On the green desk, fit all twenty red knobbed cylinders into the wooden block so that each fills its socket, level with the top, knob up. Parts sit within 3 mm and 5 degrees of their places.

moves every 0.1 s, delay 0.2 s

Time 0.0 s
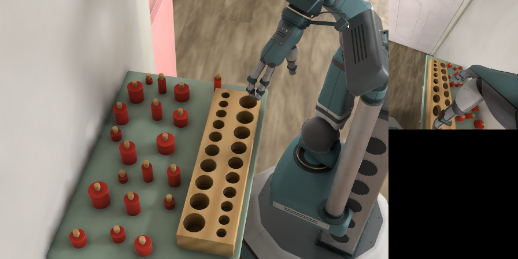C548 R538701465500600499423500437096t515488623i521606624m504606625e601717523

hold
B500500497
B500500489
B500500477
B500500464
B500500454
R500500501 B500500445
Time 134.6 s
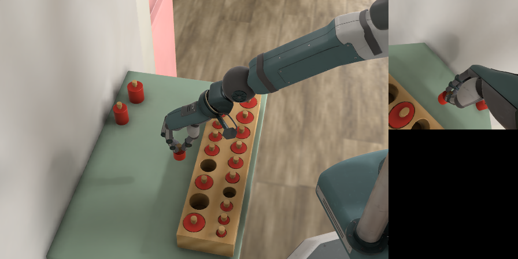C548 R489735446491600501401491510004t515537624i524556626m506557625e600643439

R544496465500492500500
R540502468500493500500
R534508472499494499500
R522513480499495499500
R511514489500497499500
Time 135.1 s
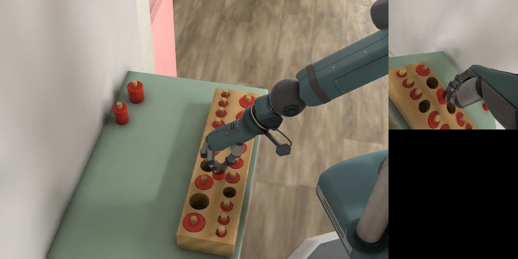C548 R510734430491600500400491497004t515537624i524556626m506557625e621641437

R504511494
R502506497
hold
hold
hold
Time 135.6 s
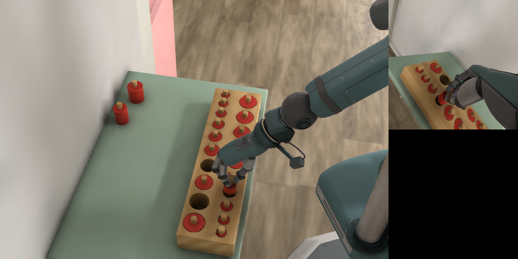C548 R514739427491600499401491495004t515537624i524556626m506557625e621641437

R500503500499501500500
R500507500498502500500i498493497m500495498
R500509500
R500510500
R500511500
R500512500
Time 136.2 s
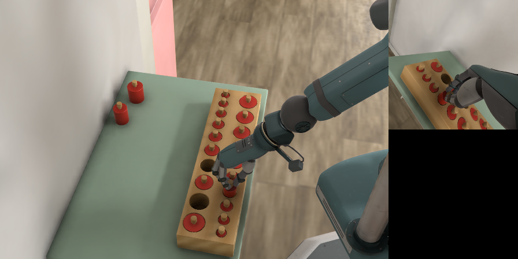C548 R513742427491600498400491497004t515537624i524556625m506557625e619641437

R500510500
R500507500t501509497i499495499m500496499
R500504500t500503499i499498499m500499499
R500502500t500499500i500501500m500501500
Rt500497500i500503500m500503500
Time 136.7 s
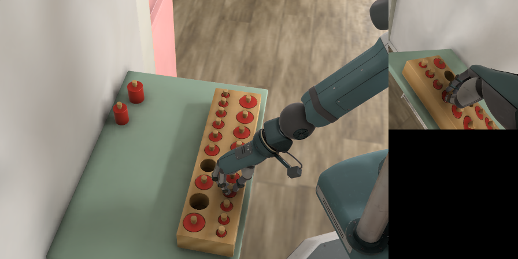C548 R513747427491600498400491497005t515537624i524556626m506558625e615641436

Rt500495500i500505500m500505500
Rt500492500i500508500m500508500
hold
Rt501496500i500504500m500502500
R500499501t501499500
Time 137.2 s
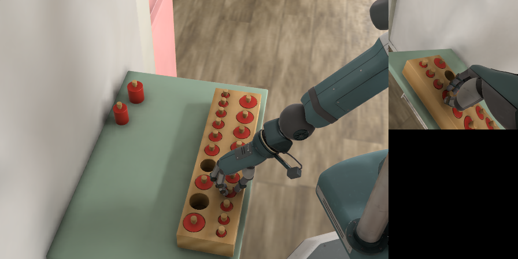C548 R513747427491600498400491497018t515531624i524563625m506564625e614641436

R498492503500501500500
R495484507500502500500
R489481516500504500500
R482482526500507499500m501500500
R476486536500509499500
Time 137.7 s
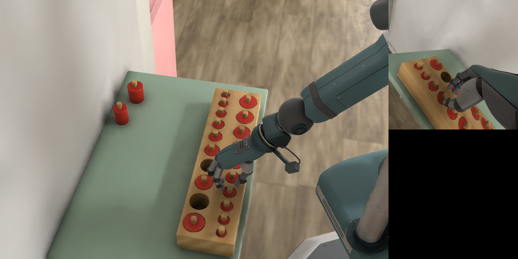C548 R511742430491600498400491500022t515528624i524565625m506565625e616641437

R473490542501509500500
R471495544501509501500
R470498545501509500500
R471500546500509500500
R471502546500509501500
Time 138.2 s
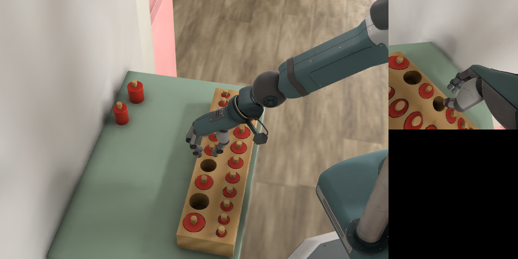C548 R498737449492600500401492515022t515528624i524565625m507565625e608642438

R471502546501508501500
R471502546501507500500
R471503546501507500500
R471503546501506501500
R471503545501506501500
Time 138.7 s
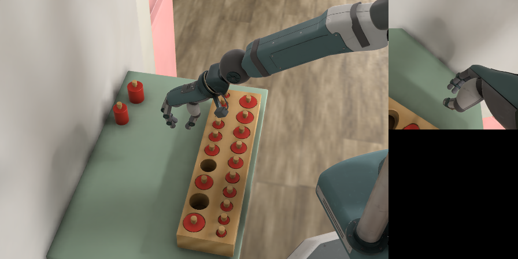C548 R483738472493600501405493529022t515528624i524565625m507565625e592646444

R471502545501506500500
R471503545501505500500
R472503545501505501500
R471503544501505501500
R472504543500504501500
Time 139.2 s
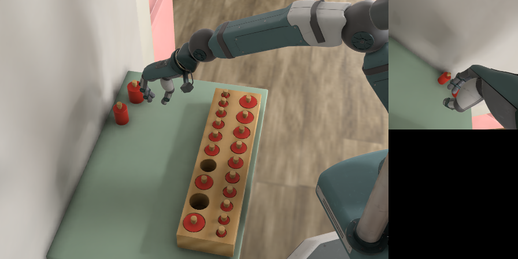C548 R466739498493600503408493539022t515528624i524565625m507565625e573657456

R474505540501504500500
R478505535501503500500
R483505526501502501500
R489504517500502501500
R494503509
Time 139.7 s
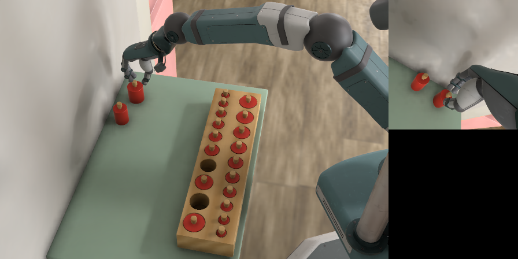C548 R453742517494600503411493545022t515528624i524565625m507565625e561672467

R498502505
hold
hold
hold
R500508500t500505500i500495500m500495500
R500516500
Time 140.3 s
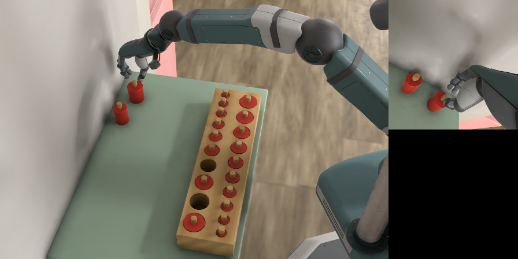C548 R452743520493600503412492546022t515528624i524565625m507565625e559675468

R500516500t500505500i500495500
R500511501t500505500i499494500m500495500
Rt500504500i500494500m500495500
R501502500t500505500i500494500m500495500
Rt500502499i500499499m499499499
